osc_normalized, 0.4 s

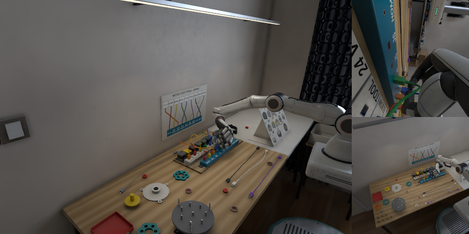R 672 149 74, 6 86 -50, -99 11 7, 0, tips 24 50 155, 26 79 157, 10 64 89, -14 61 79, -31 59 72. Base. Camera 159 1266 717, 57 -75 -35, -80 -61 1

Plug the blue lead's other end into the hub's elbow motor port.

[0.000, 0.004, -0.040, 0.000, 0.000, 0.000, 1.00, 0.000, 0.000, 0.000, 0.000, 0.000, 0.000, 0.000, 0.000, 0.000, 0.000, 0.000, 0.000, 0.000, 0.000, 0.000, 0.000, 0.000, 0.000]
